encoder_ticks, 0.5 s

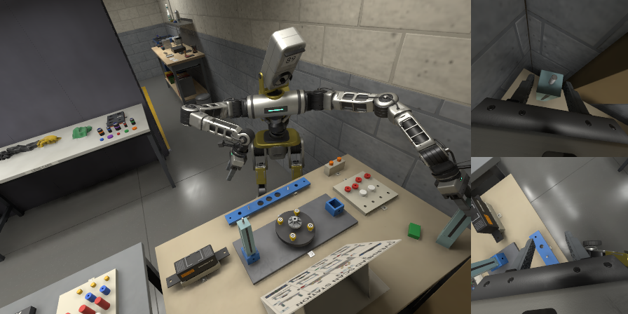R joints 116 38 -114 113 92 -102 -29, 409 -237 1011, 8 -49 -87, -99 -15 0, 60. L joints 103 54 -123 53 70 -49 -118, 612 610 987, 47 53 -71, 75 -66 0, 58. Torso joints 402. Base. Camera 1140 -31 1685, -77 -17 -61, -9 98 -16
3366,2476,756,3334,3091,883,1713,60,3225,2664,652,2652,2844,1487,706,58,402,0,0,2048

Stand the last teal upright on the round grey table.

3366,2476,756,3333,3091,883,1713,60,3196,2660,654,2647,2833,1507,727,25,402,0,0,2048
